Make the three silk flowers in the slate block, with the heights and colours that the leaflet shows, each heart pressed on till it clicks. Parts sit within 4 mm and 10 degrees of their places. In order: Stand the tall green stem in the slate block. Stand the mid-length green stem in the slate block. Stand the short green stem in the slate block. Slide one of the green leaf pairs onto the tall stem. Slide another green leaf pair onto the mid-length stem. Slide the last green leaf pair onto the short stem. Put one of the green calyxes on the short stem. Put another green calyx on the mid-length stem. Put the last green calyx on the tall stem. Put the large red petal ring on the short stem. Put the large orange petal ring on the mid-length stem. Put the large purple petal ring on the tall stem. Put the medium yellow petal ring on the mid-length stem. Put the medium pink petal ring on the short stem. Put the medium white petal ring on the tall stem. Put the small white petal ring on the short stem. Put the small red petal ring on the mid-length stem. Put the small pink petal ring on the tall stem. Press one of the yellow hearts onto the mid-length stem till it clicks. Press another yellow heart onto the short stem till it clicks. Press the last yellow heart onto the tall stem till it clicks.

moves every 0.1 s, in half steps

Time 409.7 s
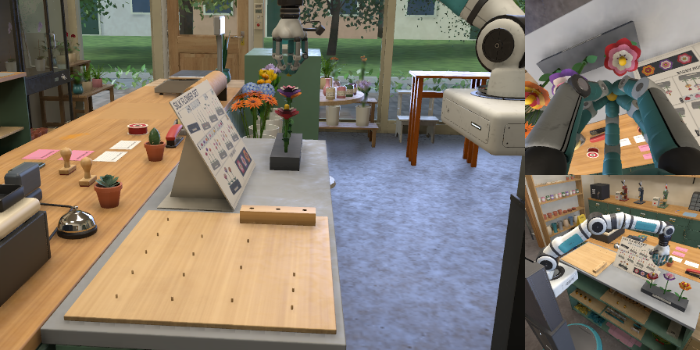C516 R520547692500600499401500483009t500487646i512496646m507510646r493510646l488496646e583469611

Rt500512493i482506488m492486491r510488491 B497454505
B497459505
B498465504
B499471503
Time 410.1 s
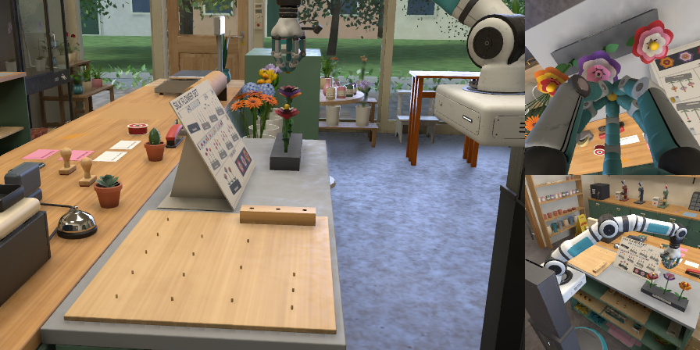C516 R519546707500600500402500482009t500487646i512496646m507510646r493510646l488496646e584469628

B499478502
B499486502
B499494501
hold
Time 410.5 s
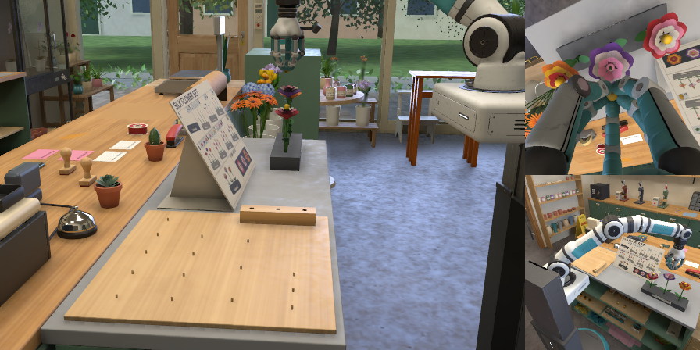C516 R519546712500600500402500482009t500487646i512496646m507510646r493510646l488496646e584468634

hold
hold
hold
hold
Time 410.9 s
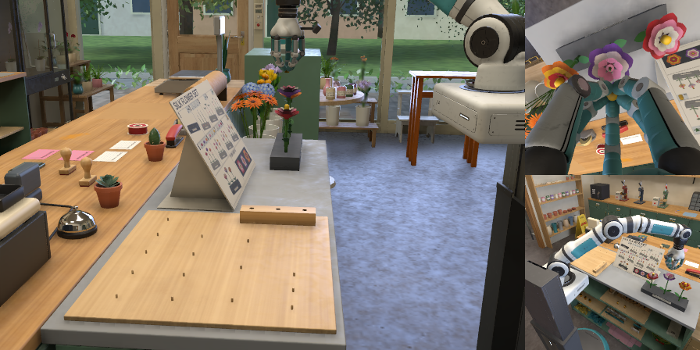C516 R519547712500600500402500482009t500487646i512496646m507510646r493510646l488496646e584469634

hold
hold
R504504498
R504514501
R503522503
